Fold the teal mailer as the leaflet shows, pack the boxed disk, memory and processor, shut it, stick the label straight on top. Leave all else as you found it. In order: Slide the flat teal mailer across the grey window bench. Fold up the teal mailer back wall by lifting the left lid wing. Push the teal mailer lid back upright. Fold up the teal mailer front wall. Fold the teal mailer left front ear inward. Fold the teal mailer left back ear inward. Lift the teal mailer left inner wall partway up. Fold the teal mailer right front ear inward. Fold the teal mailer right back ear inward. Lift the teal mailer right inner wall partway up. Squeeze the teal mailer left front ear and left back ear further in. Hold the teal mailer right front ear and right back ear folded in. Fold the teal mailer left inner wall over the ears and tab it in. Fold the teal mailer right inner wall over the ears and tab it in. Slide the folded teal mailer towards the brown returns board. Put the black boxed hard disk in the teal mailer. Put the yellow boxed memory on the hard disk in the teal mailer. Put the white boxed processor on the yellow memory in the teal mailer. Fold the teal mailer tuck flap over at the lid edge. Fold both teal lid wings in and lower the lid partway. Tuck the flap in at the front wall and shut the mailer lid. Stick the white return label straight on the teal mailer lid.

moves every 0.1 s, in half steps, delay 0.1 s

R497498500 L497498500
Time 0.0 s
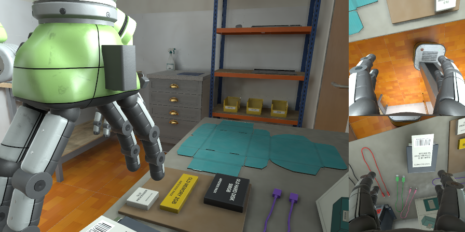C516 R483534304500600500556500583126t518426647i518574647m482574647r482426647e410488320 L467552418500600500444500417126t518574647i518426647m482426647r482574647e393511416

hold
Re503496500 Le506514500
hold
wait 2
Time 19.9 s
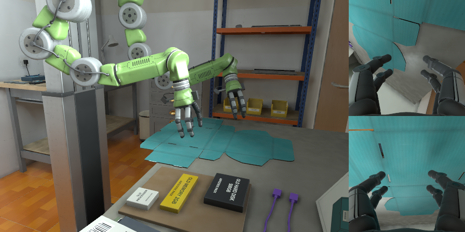C516 R518573472524597492537498593090t519447647i518553647m482553646r482447646e427522472 L576570516515580442522554581066t518541647i518459647m482460647r482541646e492539559

R476530580497500503500 L529494506464488508500e516488519
R482550551 L527492505464488508500e516490519
R490550523e499508502 L529492504464488508500t500499500e517494517
R495536506e497514500 L526496504464488508500e511498509
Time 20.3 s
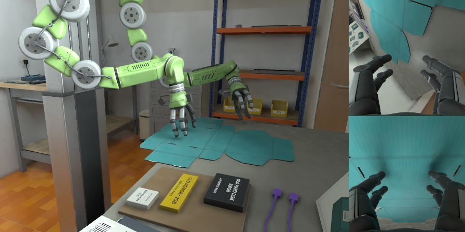C516 R514580486523597490537501593089t519447647i518552647m482553646r482447646e425524473 L582568517516564425512574566064t518540647i518460647m482460647r482540646e495537563

R496524499 L527494502464488508500t500496499i500506499m500506499r500494499
Ri500503500 L527496502465488510500t500499500i500502500m500501500r500498500
Rr500501501 L530498499464488511500t500496500i500505500m500505500r500495500
R495518496i500504501 L528502495465488510500t500500501i500499500m500499500r500501500
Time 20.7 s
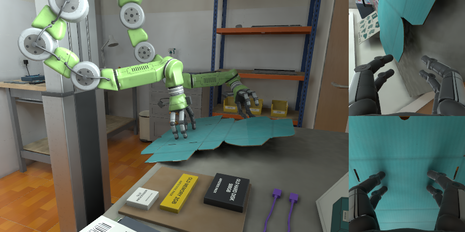C516 R514581487524597491537500593088t519447646i518551646m482553646r482446646e425525473 L588567517519544412502589545059t518538646i518463646m482463646r482537646e499536566

L520510477468488507500m500499500r500501500
Ri500505501 L511520457475490505500t500502500i500498500
Rr500502501 L500518442486494504500
Ri500506501 L495506435
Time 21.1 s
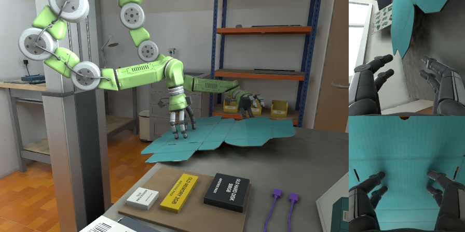C516 R514581487523597491537500593088t519447646i518551646m482553646r482446646e425525473 L592569511523526406494596526060t518538647i518463646m482463646r482537646e502535566

L491498434
Ri500507501 L491498434
Rr500502501 L490500436
R497514497497500500500 L491498440t500497500i500502500m500502500r500498500
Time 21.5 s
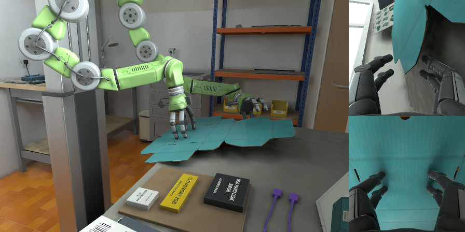C516 R514581487523597491537499593088t519447647i518551647m482553646r482447646e425525473 L590569496524526406494597525060t518538647i518462646m482462646r482537646e501536560

R501494490494500489500i500507500 L493500462498500499500t500496500i500506500m500506500r500495500
R506472484488500477500i500507500r500501501 L496502486t500498500i500502500m500502500r500498500
R512466476485500468500i500505500 L497502500498500499500t500497500i500504500m500504500r500496500
R511476472483500464500i500498500r500499500 L495500503498500496500t500489498i500514498m500514498r500486498
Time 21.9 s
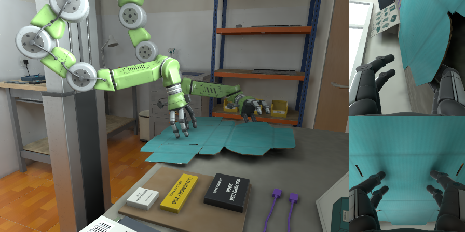C516 R516577484536592486537500593095t519447647i518558647m482553646r482448647e420526472 L590570491524525406494597525054t518535647i518466647m482466646r482534646e500537558

R511488469485500463500i500496500 L493502505t500481495i500525493m500525493r500475493
R509492471485500463500i500495500 L495502503500500497500t500481495i500526492m500526492r500474492
R508496475485500463500 L496502502500500497500t500491497i500512496m500512496r500488496
R504504480485500463500 L499502502498500496500t500507504i500488506m500487506r500512506
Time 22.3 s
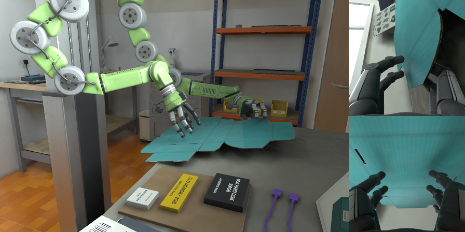C516 R519575478557578476537501593091t519447647i518554647m482553646r482447647e410530469 L589570492524524406497597524009t518516642i518491640m482491640r482510640e499537558

R499516489486500461500 L499504502i500483507m500482507r500518507
R491526498485500463500 L499502502500500497500m500486505r500516506
R490530502486500467500 Lm500495501r500506501
R490532502490500475500 Lr500501500
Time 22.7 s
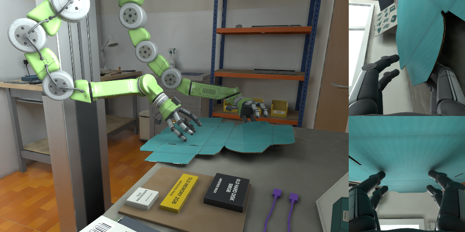C516 R520577476574561470537500593090t519447647i518553647m482553646r482447647e403533465 L589571492525523406498597523035t518526647i518475647m482475647r482527647e499537559

R493528499492500488500 Lr500498500
R494526498496500499500 L500500500
Lt501498499r500499500
R497524495i500502500
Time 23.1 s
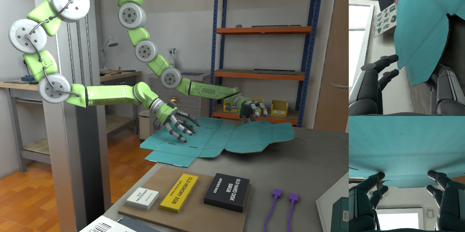C516 R519578477580552468538499593090t517446646i518551646m482553646r482447647e401535463 L589571492525523406499597523037t518527647i518475647m482474647r482526647e500537559

L497496500498500499500t501497499
Ri500503500 L492482503491506489500
Rt502502501 L485468508483512477500r500501500
Ri500503501 L481460510481516470500t500498500
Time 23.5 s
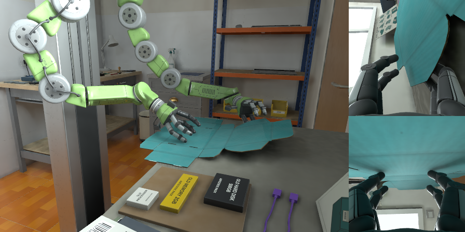C516 R519578477579552468538499593090t517446646i518552646m482553646r482447647e401535463 L587568493523516404507598518036t519527647i518474647m482474647r482526647e499537559

Ri500503501 L479456509482518469500t499499500i500498500m500498500r500502500
L477454509482518469500
Rt503503501i500504501 L472454511483518467500t500499499i500497500m500497500r500502500
Rt503503500 L468454512488518465500t500499499r500502500
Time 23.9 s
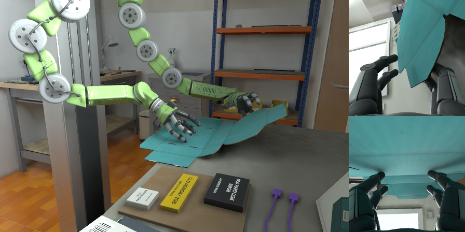C516 R519578477579552468537499593089t518446647i518552646m482553646r482447647e401535463 L583560494514501401528596505040t518529647i518473647m482473647r482527647e501537560

L464452511493518465500t500499499i500498500m500498500r500502500
Ri500505500 L458454514496518465500t500499499i500498500m500498500r500502500
L454456516497518463500t500500499i500497500m500497500r500503500
L450458515499520465500t500500499i500497500m500497500r500503500
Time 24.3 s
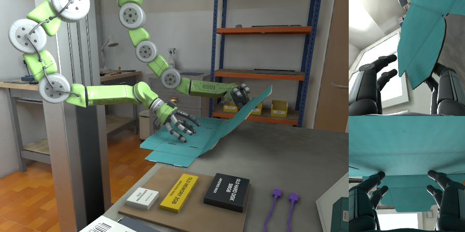C516 R519578477580552469537500593089t518447646i518552647m482553646r482447647e401535463 L574549498500495400554584496046t518532647i518470647m482470647r482530647e498538562

L444460515503522466500t500500499i500497500m500497500r500503500
L440464517506522466500t500500499i500497500m500497500r500503500
L436468516506520466500t501501499i500496500m500497500r500504500
Ri500506501 L433474516506520466500m500497500
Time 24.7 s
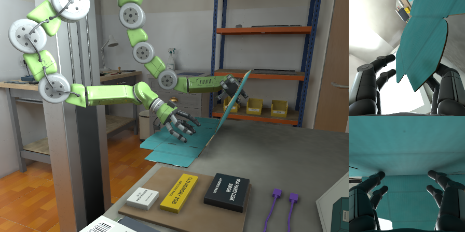C516 R519578477580552469537500593089t518447646i518552646m482553646r482447647e401535463 L563542501487499401570571490052t518535646i518467647m482467647r482533647e495539563

Rt502503501 L429480518507518464500t500501500i500496500m500496500r500504500
L425488520507516464500t500501500
L426494518505514467500
L452498509503510479500
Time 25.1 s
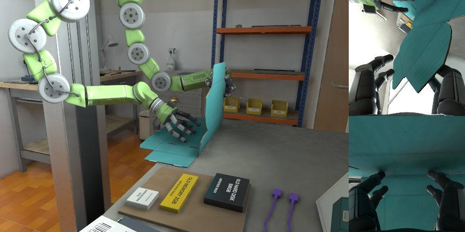C516 R519578477580552469537499593089t518447647i518552647m482553646r482447647e401535463 L547539505477510403585551485060t519539646i518463647m482463647r482537647e487542564

Ri500507499 L482500503t500498500i500499500m500499500r500501500
Rt502503500
Lt500497501
hold
